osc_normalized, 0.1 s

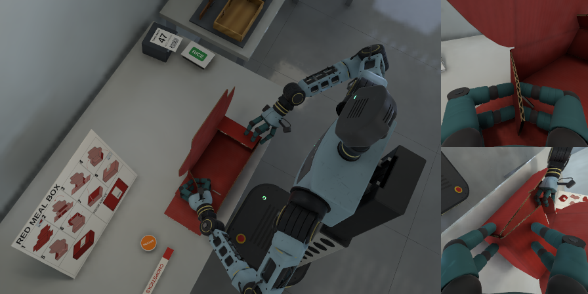R 310 -95 87, 21 75 -63, 46 49 74, 53, tips 19 -36 128, 19 33 128, -19 36 130, -19 -35 126. L 429 161 25, 73 -59 -34, -63 -78 -1, 0, tips 19 7 105, 19 -7 104, -19 -5 103, -19 8 104. Base. Camera 229 621 1594, 10 -37 -92, -85 -51 11

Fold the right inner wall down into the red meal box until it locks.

[-0.002, 0.020, -0.032, -0.161, 0.032, 0.033, 0.04, 0.000, 0.000, 0.000, 0.000, 0.000, 0.000, 0.000, 0.000, 0.000, 0.000, 0.000, 0.000, 0.000, 0.000, 0.000, 0.000, 0.000, 0.000, 1.00, 0.000, 0.000, 0.000, 0.000, 0.000, 0.000, 0.000, 0.000, 0.000, 0.000, 0.000, 0.000, 0.000, 0.000, 0.000]
